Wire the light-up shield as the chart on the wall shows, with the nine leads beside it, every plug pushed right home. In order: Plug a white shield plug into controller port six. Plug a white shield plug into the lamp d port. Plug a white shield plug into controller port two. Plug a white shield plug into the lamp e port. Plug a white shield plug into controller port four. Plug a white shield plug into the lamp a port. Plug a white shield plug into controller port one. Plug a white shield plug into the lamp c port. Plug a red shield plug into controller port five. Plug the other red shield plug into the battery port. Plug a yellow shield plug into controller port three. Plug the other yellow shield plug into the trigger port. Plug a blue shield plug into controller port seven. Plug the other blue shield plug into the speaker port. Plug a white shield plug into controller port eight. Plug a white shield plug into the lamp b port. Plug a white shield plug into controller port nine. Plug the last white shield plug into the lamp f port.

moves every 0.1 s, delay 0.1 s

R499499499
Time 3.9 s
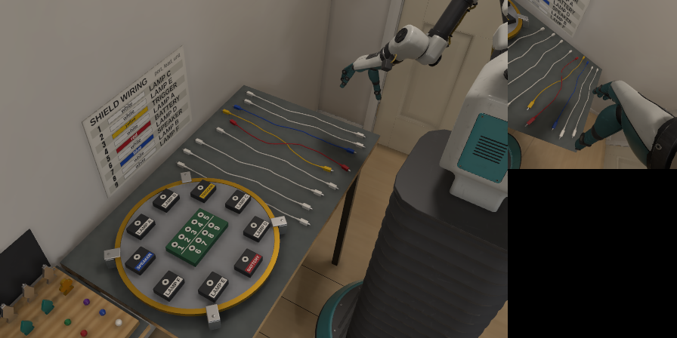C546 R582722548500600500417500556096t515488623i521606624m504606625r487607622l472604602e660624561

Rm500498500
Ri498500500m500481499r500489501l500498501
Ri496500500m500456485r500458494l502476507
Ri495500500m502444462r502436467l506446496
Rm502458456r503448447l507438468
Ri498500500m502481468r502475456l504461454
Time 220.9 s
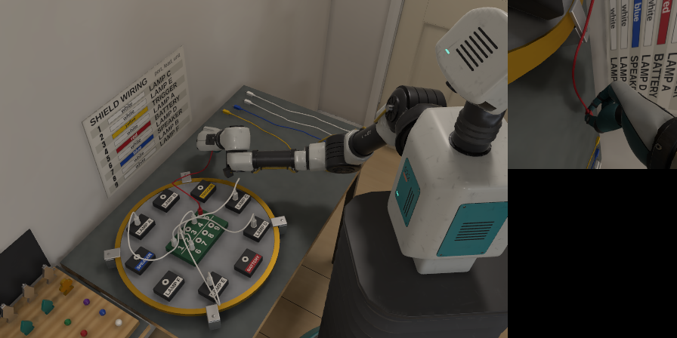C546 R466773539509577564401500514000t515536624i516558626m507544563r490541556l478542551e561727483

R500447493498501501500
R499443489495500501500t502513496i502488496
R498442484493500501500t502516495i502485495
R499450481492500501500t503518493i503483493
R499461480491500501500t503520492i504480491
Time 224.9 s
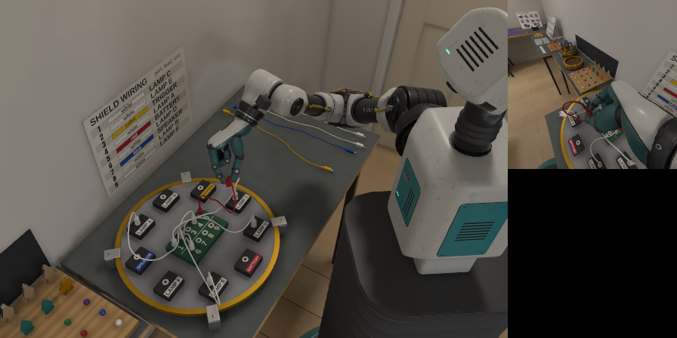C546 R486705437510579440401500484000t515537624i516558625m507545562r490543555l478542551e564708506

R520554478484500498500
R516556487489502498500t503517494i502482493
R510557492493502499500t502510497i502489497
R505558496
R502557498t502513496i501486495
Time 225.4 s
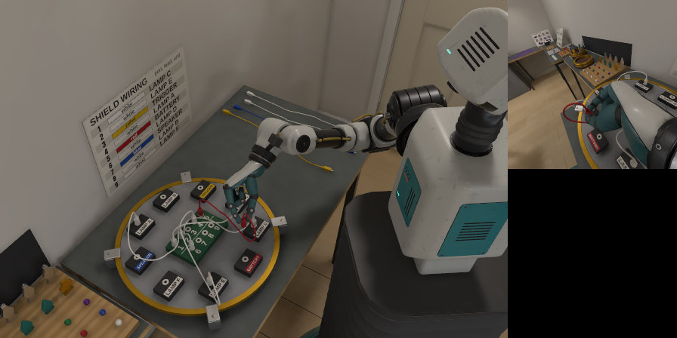C546 R494731429511565424401499484000t515536624i517558626m507545562r490543555l478542551e585722496

R501553498500500500500t503516494i502483493
R501548498t503519493i503481492
R501538498t504521491i504479491
R500529498t504524490i505477490
R500518499t502521492i504478491
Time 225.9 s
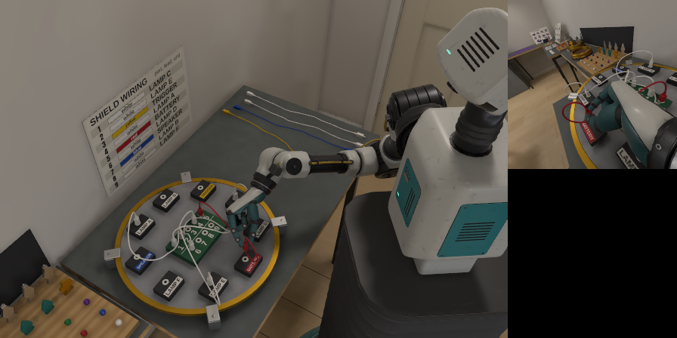C546 R495753429511564424401499484000t515537624i516557626m507545562r490543555l478542551e592731482

R500510499t501514495i503485494
Rt501511497i502487496
R500501499
hold
Rt501513496
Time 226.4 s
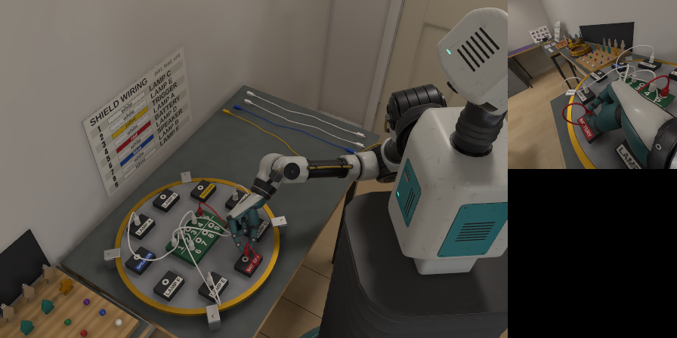C546 R495757429511564424401499485001t515536625i516557626m507545562r490543555l478542551e593732479

hold
hold
hold
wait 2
R499499498
hold
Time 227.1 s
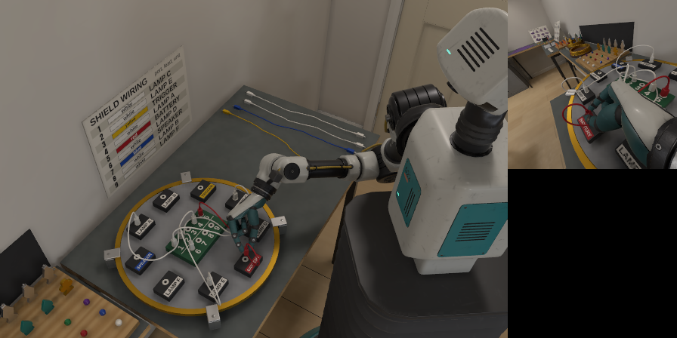C546 R495757429511564424401499485001t514536625i516557626m507545562r490543555l478542551e593732479

hold
R499499499
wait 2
R499500499
R499502499500500499500
R499505499
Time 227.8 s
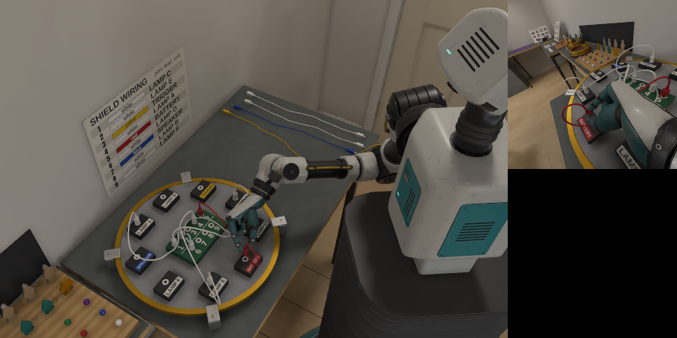C546 R494757429511564424401499485001t514536625i516557626m507545562r490543555l478542551e593732479

R498506499500500498500
R498507499
R498506499
R500506499
R500505499
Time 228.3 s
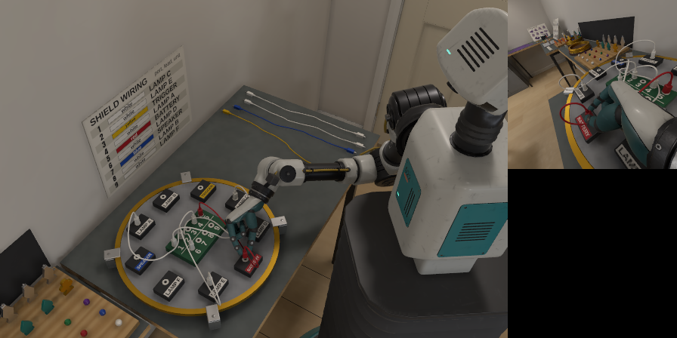C546 R494761429512564424401501485001t514536625i516557626m507545562r490543555l478542551e592733477

R501505499
R501505499t502515495i503485494
R501505499t502517494i503483493
Rt502520493i504480492
Rt501522492i503478491
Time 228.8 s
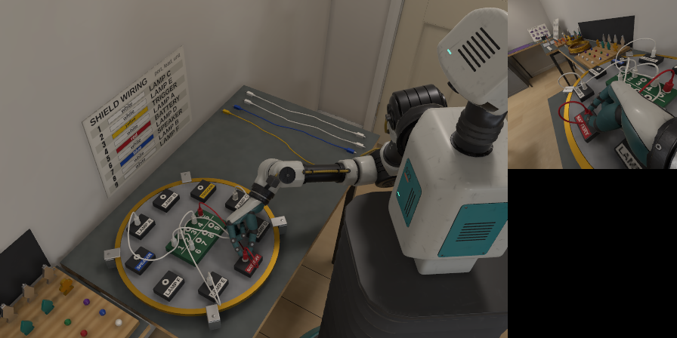C546 R494762429512564424401500485000t516536625i517557626m507545562r490543555l478542551e592734476

Rt502525490i502476489
Rt502527489i497476488
Ri500475488
Ri504474488
hold
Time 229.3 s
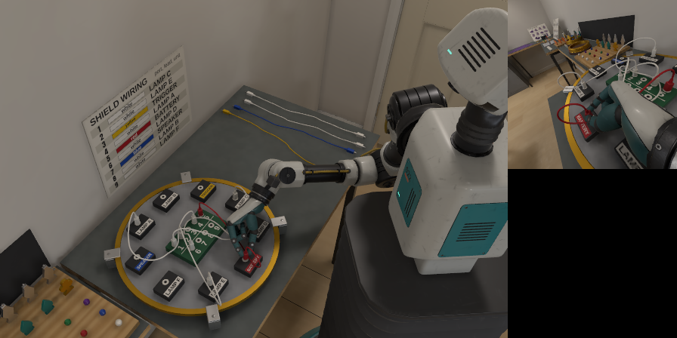C546 R494762429512564424401500485000t513536624i516556626m507545562r490543555l478542551e592734476

hold
hold
R500504500
R500506499
R501507499
R502508498
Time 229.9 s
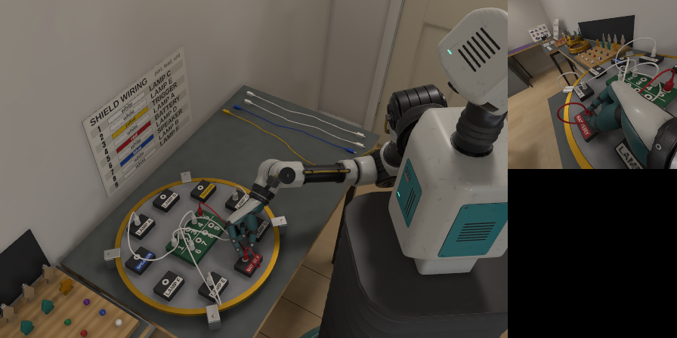C546 R494763429512564424401500485000t513536625i516556626m507545562r490543555l478542551e592734476

R502509498
R501510498
R499510498
R498509499
R499509500
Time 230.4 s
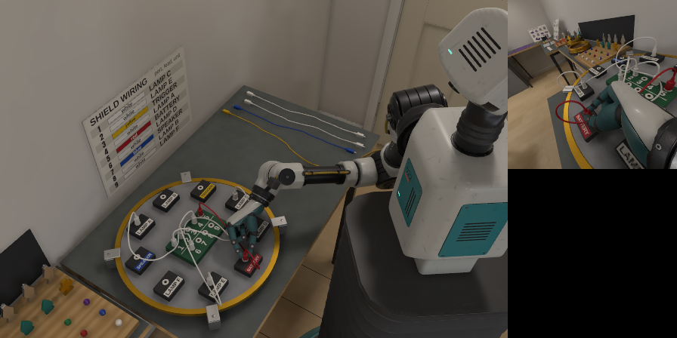C546 R494764428512563424401500485000t516536625i516556626m507545562r490543555l478542551e592734475

R500508501
R501507501
R502506501
R504506500
R504506499
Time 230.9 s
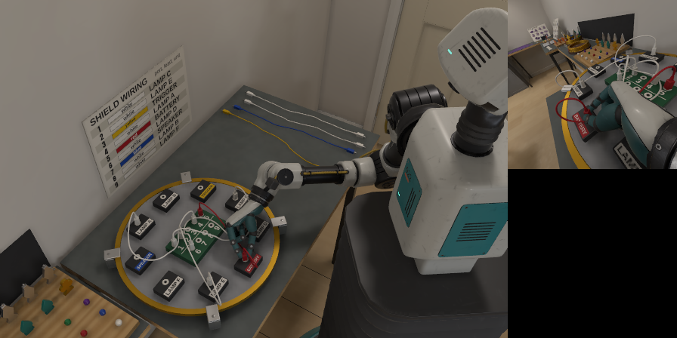C546 R493765429512563424401500485000t518535625i516556626m507545562r490543555l478542551e592734476

R504506498
R503507497
R502507496
R501507496
hold
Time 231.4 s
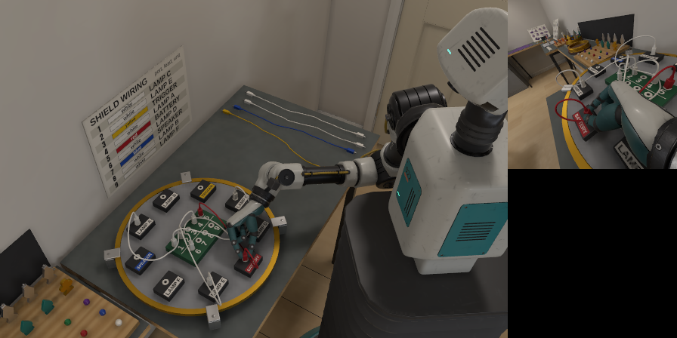C546 R494765429511563424401499485000t518536625i516556626m507545562r490543555l478542551e592734475

R501507498
hold
hold
R500503499
R500501499t499520492i503482492m500500502r500499502l500499501
R500500499t498505497i501497497m500499504r500498506l501498506
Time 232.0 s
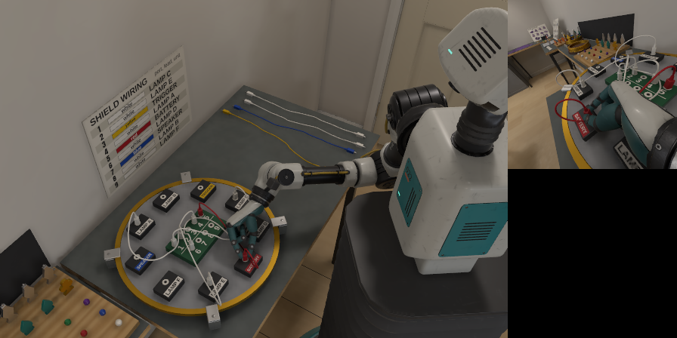C546 R494765429512564424401500485000t518536625i516556626m507545562r490543555l478542551e592734475

Rt497494499i499507499m500499510r500499506l500499506
R500500499t498493500i499509500m500499506r500498508l501498507
Rt498493500i499509500r500499505
Ri499505501m499500502r500499503
R499498499t500499500i500501500r500500502l500500501
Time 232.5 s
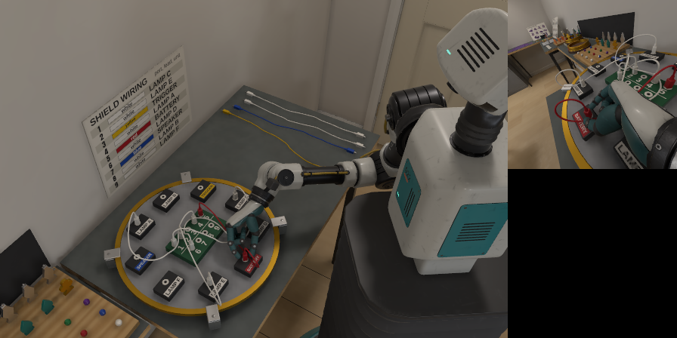C546 R494765429512564424401501485011t515528624i515565625m507544570r490540565l479539559e592734475

R499497500r500500501
R499495502m500500502
R499493505t500501500i500499500m500500502
R498489508
R498483511
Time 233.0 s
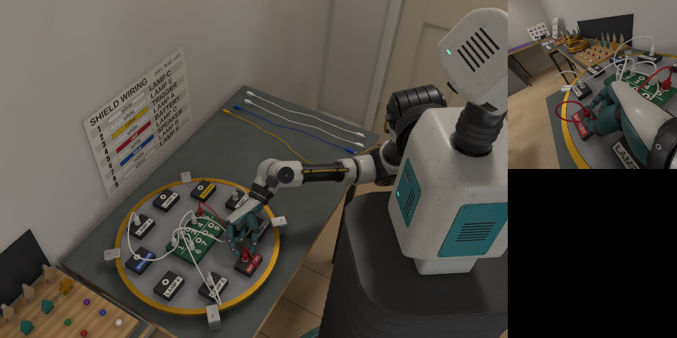C546 R493763430512564424401501485011t515528624i515566625m506543573r490540566l479539560e592733477

R497475512
R497467511
R497460509
R498453506
R499449503
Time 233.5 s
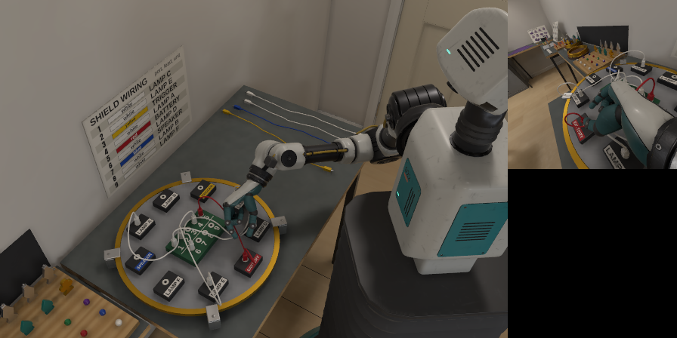C546 R492750436512564424401501485011t515529624i515565625m506543574r490540566l479539560e590726490

R498447501500499500500
R498449500501497500500
R496456503503494499500
R495464507504490498500t500499500
R495473514505486497500
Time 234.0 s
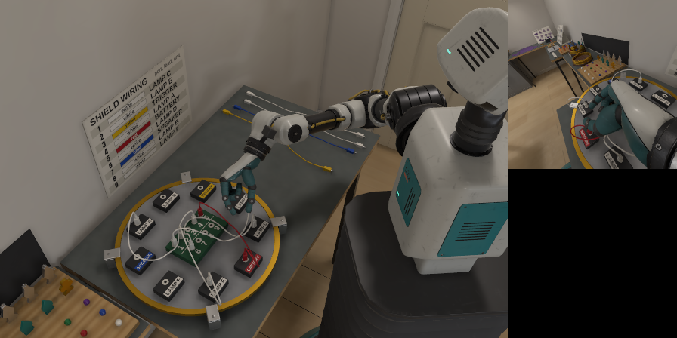C546 R492728438516566427402502480011t515529624i515565625m506543574r490540566l479539560e583710508

R496480521506483496500
R501488530505481496500
R506495537504480497500i500501500
R512503544502480498500
R516510547500482498500
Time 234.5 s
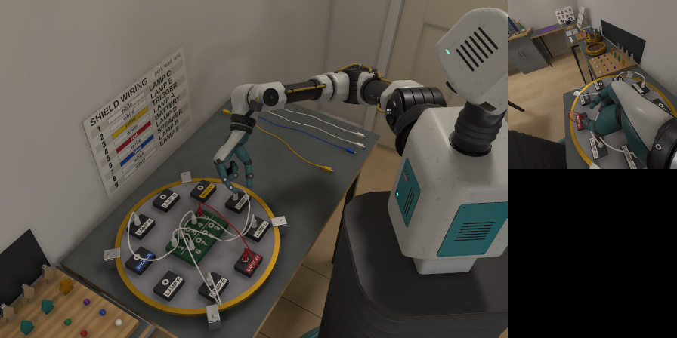C546 R493722451539570440412509454012t515528624i515566625m506543574r490540566l479539560e572695517

R519517550499484498500
R522523552498485499500
R525526550498487500500
R528528549498489501500t500499500
R530529547499490502500
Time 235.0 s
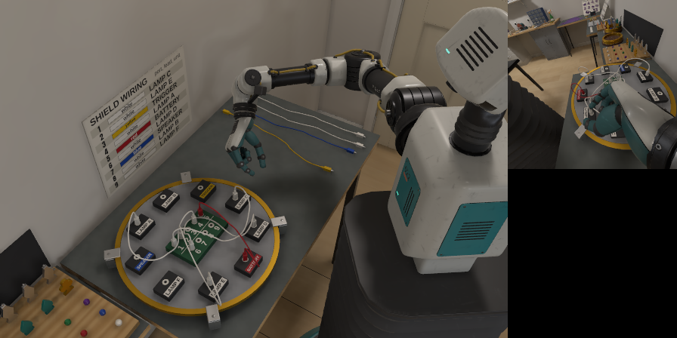C546 R503731475553568449425509434012t515528624i515566625m506543574r490540566l479539560e573686521

R532530546500490502500
R533531545501490503500
R535531544501489504500
R535530543502489505500
R537530543502489505500
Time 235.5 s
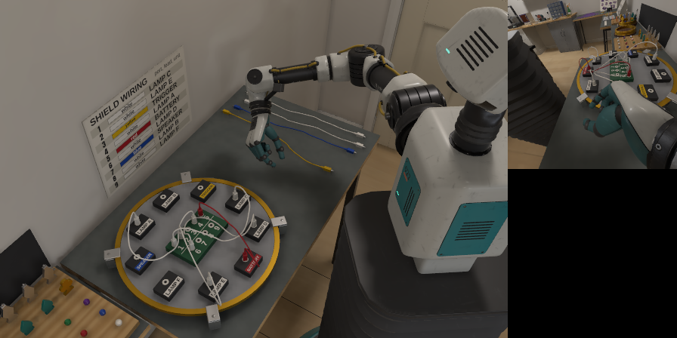C546 R518746497557570457436505423013t515527624i515566625m506543574r490540566l479539560e576683522

R537529543502490505500
R539528542501491505500
R539526541501492505500
R540523538502492505500
R537519533501493504500
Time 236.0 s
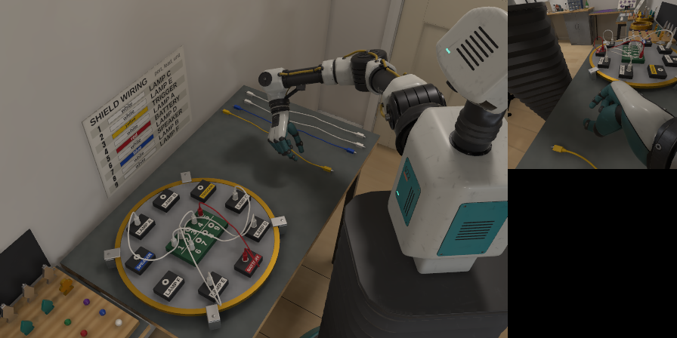C546 R536760518556576466447501415013t515527624i515566625m506543574r490540566l479539560e579686521

R532514526501495503500
R522509517500497502500
R515504510501498502500
R507501503
R503499500501499500500
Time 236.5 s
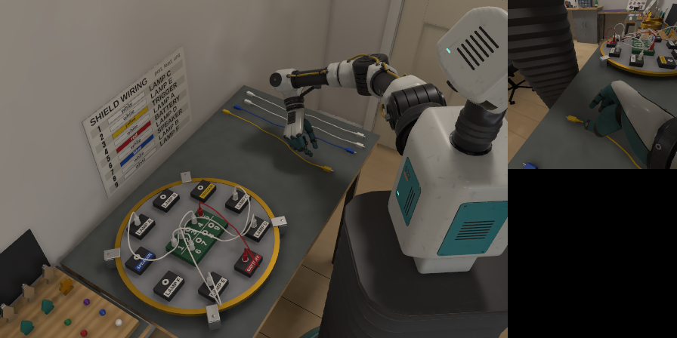C546 R547766529554579470453499412013t515527624i515566625m506543574r490540566l479539560e580689520

hold
hold
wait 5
R501497497
hold
hold
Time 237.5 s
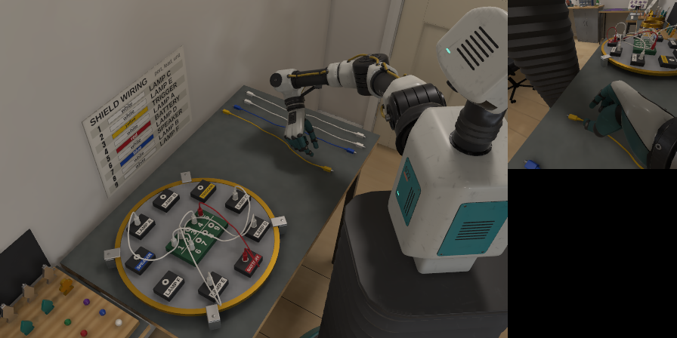C546 R548767529555579471453500412013t515527624i515566625m506543574r490540566l479539560e581689520

hold
R502499498
R505502496
R510508493
R513514491
R517518490
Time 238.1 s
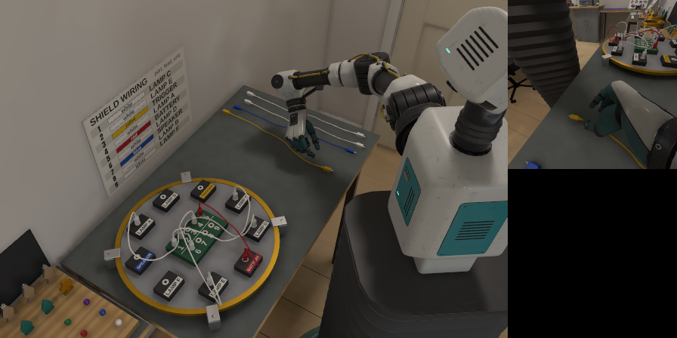C546 R549768528555579471453500412013t515527624i515566625m506543574r490540566l479539560e582688521

R517519489500499501500
R516518490
R512515492
R509513494
R506510495
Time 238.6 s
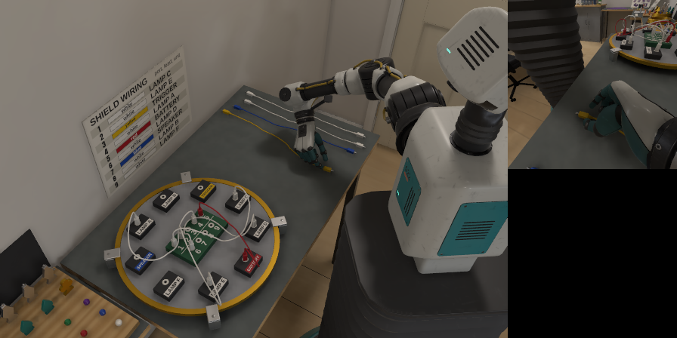C546 R557777524554579471454500411013t515527624i515566625m506543574r490540566l479539560e586692519

R503506496
R502503498
hold
hold
R500499498
